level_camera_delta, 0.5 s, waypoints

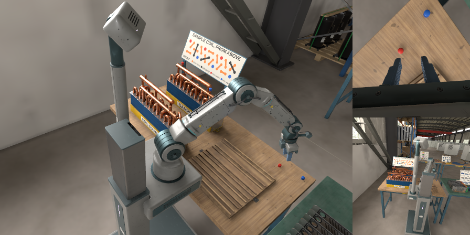R 647 981 908, 22 98 0, 4 -1 -100, 37. Base. Camera 1097, 4 64 77, 100 -6 0

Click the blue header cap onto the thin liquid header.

R616550453501491497500 B500500500
